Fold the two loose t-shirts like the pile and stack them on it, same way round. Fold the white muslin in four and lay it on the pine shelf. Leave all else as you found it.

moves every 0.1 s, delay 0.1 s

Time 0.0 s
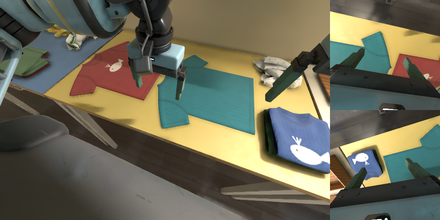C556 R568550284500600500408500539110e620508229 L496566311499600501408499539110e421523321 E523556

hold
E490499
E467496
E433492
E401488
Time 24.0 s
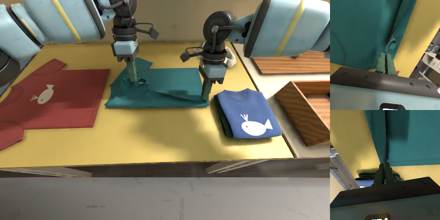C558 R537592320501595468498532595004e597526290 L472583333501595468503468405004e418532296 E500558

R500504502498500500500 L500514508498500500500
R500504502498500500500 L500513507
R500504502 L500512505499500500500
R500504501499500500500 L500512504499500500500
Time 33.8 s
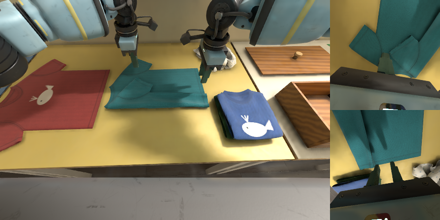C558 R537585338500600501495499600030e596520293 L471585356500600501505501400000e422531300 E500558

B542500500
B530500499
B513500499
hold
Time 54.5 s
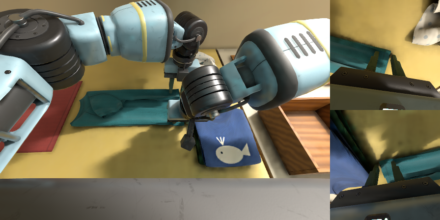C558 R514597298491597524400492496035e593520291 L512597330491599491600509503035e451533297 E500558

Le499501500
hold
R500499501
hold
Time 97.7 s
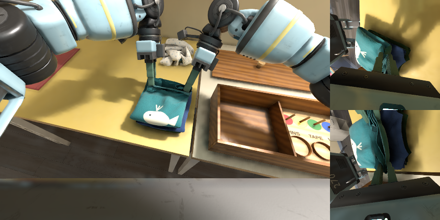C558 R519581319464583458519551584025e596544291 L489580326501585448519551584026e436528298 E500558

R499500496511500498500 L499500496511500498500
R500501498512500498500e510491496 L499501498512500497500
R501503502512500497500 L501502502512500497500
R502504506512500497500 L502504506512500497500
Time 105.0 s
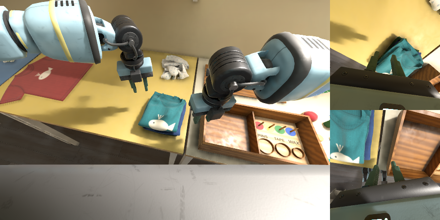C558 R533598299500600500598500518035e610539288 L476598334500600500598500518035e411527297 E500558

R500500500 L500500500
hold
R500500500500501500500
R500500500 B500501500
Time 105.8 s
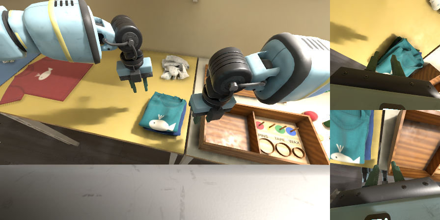C558 R533598299500600500599500517035e610539288 L476598334500600500598500518035e411527297 E500558

B502510497
B502512496
B503514496
B503515496
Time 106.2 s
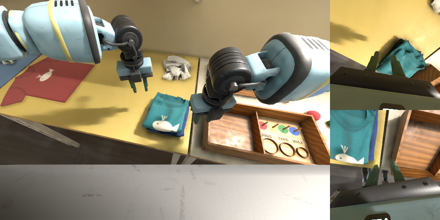C558 R533598299500600500599500517035e610539288 L476598334500600500598500518035e411527296 E500558

B503517495
B504519494
B504521493
B505522493
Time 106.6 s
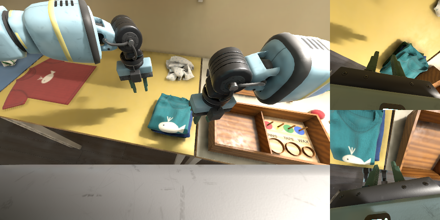C558 R533598299500600500599500517035e610539288 L476598334500600500598500518035e411527297 E500558

B505524493
B505525493
B505527492
B506528491
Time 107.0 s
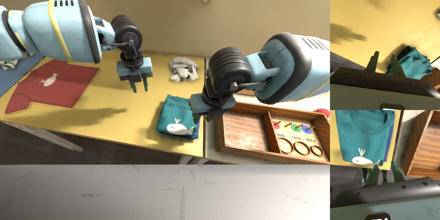C558 R533598299500600500599500517035e610539288 L476598334500600500598500518035e411527297 E500558

B506529491
B506531491
B507532491
B507533490
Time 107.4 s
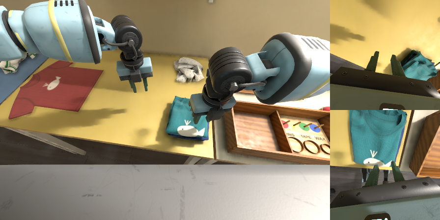C558 R533598299500600500599500517035e610539288 L476598334500600500598500518035e411527297 E500558

B507534489
B507535489
B508536489
B508537489
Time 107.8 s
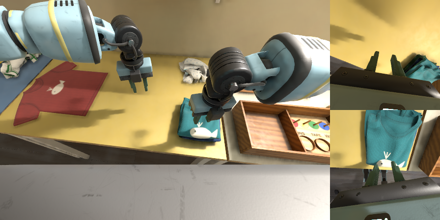C558 R533598299500600500599500517035e610539288 L476598334500600500598500518035e411527297 E500558

B508538489
B508539489
B508539488
B508539488
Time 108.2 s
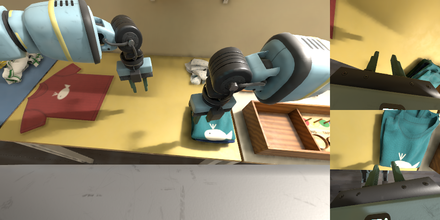C558 R533598299500600500599500517035e610539288 L476598334500600500598500518035e411527297 E500558

B508540488
B508540488
B509541487
B509541487
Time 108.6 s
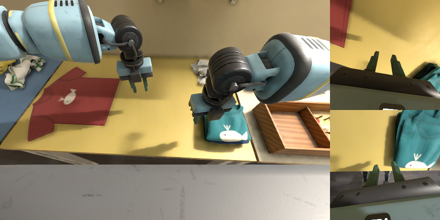C558 R533598299500600500599500517035e610539288 L476598334500600500598500518035e411527297 E500558

B509541488
B508541488
B508541488
B508540488
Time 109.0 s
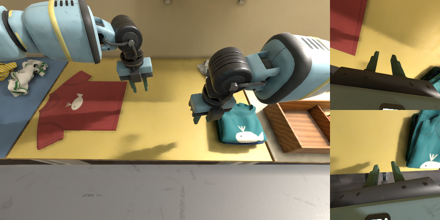C558 R533598299500600500599500517035e610539288 L476598334500600500598500518035e411527297 E500558

B509540488
B509540488
B508540488
B508539488
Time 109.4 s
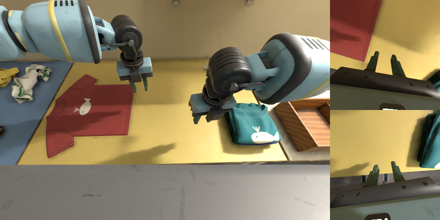C558 R533598299500600500599500517035e610539288 L476598334500600500598500518035e411527296 E500558

B508538488
B508538488
B508537489
B508536489
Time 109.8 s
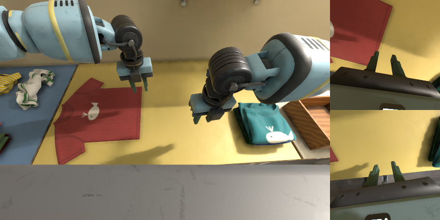C558 R533598299500600500599500517035e610539288 L476598334500600500598500518035e411527297 E500558

B507535489
B507535490
B507534490
B507532490
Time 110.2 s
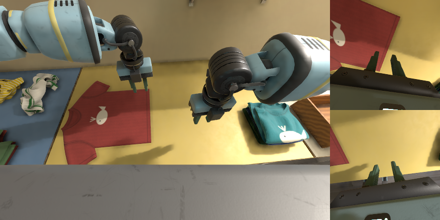C558 R533598299500600500599500517035e611539288 L476598334500600500598500518035e412527296 E500558

B506531491
B506530491
B506528491
B505527492
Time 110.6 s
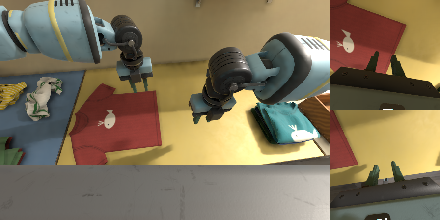C558 R533598299500600500599500517035e610539288 L476598334500600500598500518035e411527297 E500558

B505525493
B505524493
R500500500 B505523493
B504521493
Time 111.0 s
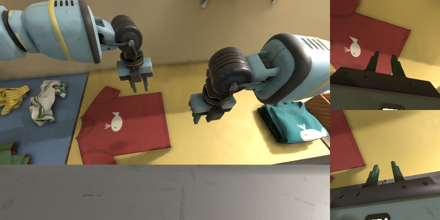C558 R533598299500600500599500517035e610539288 L476598334500600500598500518035e411527297 E500558

B504519494
B504517495
B503516495
B503514496
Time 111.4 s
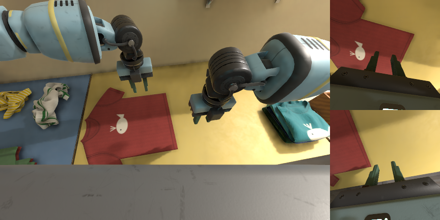C558 R533598299500600500599500517035e610539288 L476598334500600500598500518035e412527296 E500558

B502512496
B502510497
B502509497
B502507498
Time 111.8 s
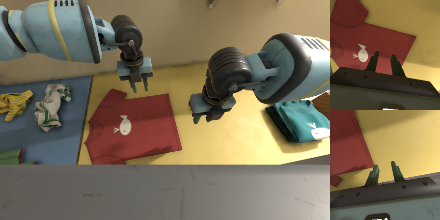C558 R533598299500600500599500517035e610539288 L476598334500600500598500518035e411527297 E500558

B501505499
B500503499
hold
hold
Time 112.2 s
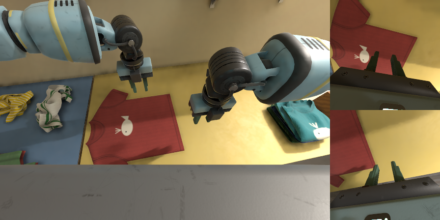C558 R533598299500600500599500517035e610539288 L476598334500600500598500518035e411527297 E500558

hold
hold
hold
R498504498 L504504502
R495508496 L509508505
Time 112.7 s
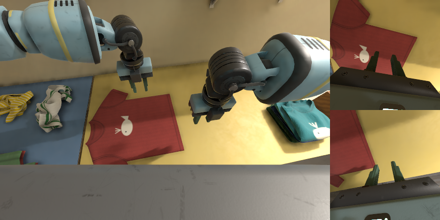C558 R533598299500600500599500517035e610539288 L476598334500600500598500518035e411527297 E500558

R493511494499500501500 L513511507501500501500
R492512493 L515513508
R491515491 L517515509501500501500
R489517490499499501500 L518517511501500501500
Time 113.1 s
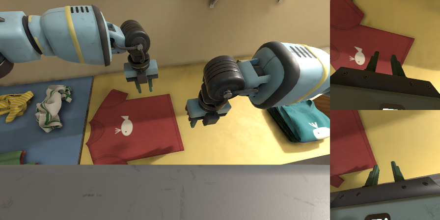C558 R530603296499600499599501517035e607543290 L482603337499600501598501518035e419531300 E500558

R488518490 L520518512501500501500
R488519490499500501500 L522519512501500501500
R488519489499500501500 L522519512501500502500
R488519489499500501500 L522519512502500502500
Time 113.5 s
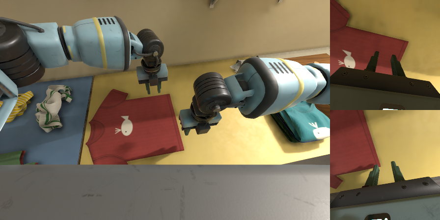C558 R525611292498600498598502517035e602549292 L491611342497600502598503518035e432537302 E500558

R488519489 L521518512
R489518490499500501500e490510503 L520518511
R490515492 L518516510501500501500
R491513493500500501500 L516514509
